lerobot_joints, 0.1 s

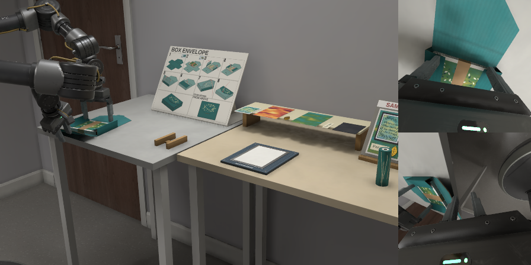R joints 80 28 -98 134 -60 -35 54, 403 -55 45, 26 46 -85, -69 -52 -50, 30. L joints 103 10 -126 88 -58 12 30, 562 133 35, 2 3 -100, 67 -74 -1, 110. Torso joints 685. Base. Camera 220 -1683 576, 37 87 -33, 91 -41 -3
{"right_j1.pos": 80.4, "right_j2.pos": 27.7, "right_j3.pos": -97.6, "right_j4.pos": 133.5, "right_j5.pos": -60.2, "right_j6.pos": -35.2, "right_j7.pos": 54.2, "right_grip.pos": 27, "left_j1.pos": 102.6, "left_j2.pos": 9.9, "left_j3.pos": -125.8, "left_j4.pos": 88.1, "left_j5.pos": -58.2, "left_j6.pos": 11.9, "left_j7.pos": 30.2, "left_grip.pos": 100, "t1.pos": 684.6, "forward.pos": 0.0, "left.pos": 0.0, "turn_left.pos": 0.0}

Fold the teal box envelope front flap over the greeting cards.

{"right_j1.pos": 83.0, "right_j2.pos": 25.2, "right_j3.pos": -97.8, "right_j4.pos": 134.6, "right_j5.pos": -62.5, "right_j6.pos": -38.4, "right_j7.pos": 59.2, "right_grip.pos": 27, "left_j1.pos": 102.3, "left_j2.pos": 10.4, "left_j3.pos": -125.7, "left_j4.pos": 88.5, "left_j5.pos": -57.5, "left_j6.pos": 11.2, "left_j7.pos": 30.2, "left_grip.pos": 100, "t1.pos": 684.4, "forward.pos": -0.1, "left.pos": 0.0, "turn_left.pos": 0.0}
